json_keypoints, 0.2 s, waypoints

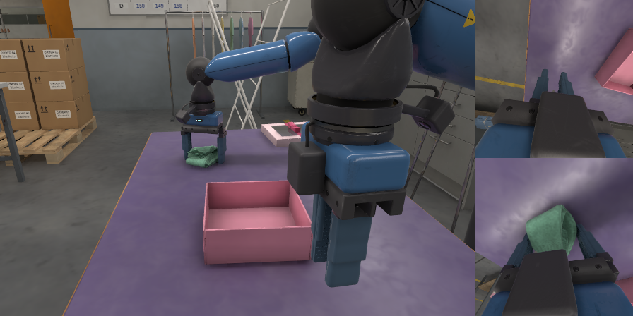R 536 -378 14, 0 0 -100, -84 54 0, 87. L 534 247 137, 0 0 -100, -13 -99 0, 24. Base. Camera 694 470 340, -26 -89 -36, -96 29 -1
{"right": {"points": [536.3, -377.4, 133.8, 580.8, -406.7, 13.7, 490.8, -348.9, 13.9]}, "left": {"points": [533.7, 246.4, 257.1, 531.3, 224.7, 137.1, 536.8, 268.4, 137.1]}, "base": [0.0, 0.0, 0.000]}

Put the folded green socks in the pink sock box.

{"right": {"points": [535.9, -377.3, 134.1, 566.5, -397.7, 14.1, 504.5, -357.8, 14.2]}, "base": [0.0, -0.1, 0.000]}
